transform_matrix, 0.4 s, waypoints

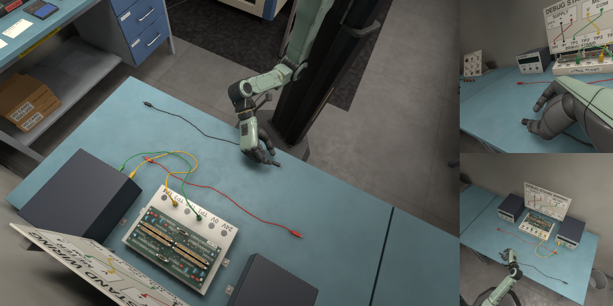R 375 290 41, -40 65 -64, 82 57 5, 10, tips 20 36 149, 21 77 150, 8 52 90, -13 48 80. Base. Camera 716 510 816, -26 -36 -90, -86 51 4
matrix: -0.399 0.823 -0.404 0.375 0.508 0.565 0.650 0.290 0.763 0.054 -0.644 0.041; gripper: 0.010; thumb: 0.020 0.036 0.149; index: 0.021 0.077 0.150; middle: 0.008 0.052 0.090; ring: -0.013 0.048 0.080
base: 0.000 0.000 0.000

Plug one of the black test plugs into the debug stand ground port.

matrix: -0.374 0.851 -0.368 0.362 0.533 0.522 0.666 0.308 0.759 0.053 -0.649 0.008; index: 0.020 0.077 0.150
base: 0.000 0.000 -0.001
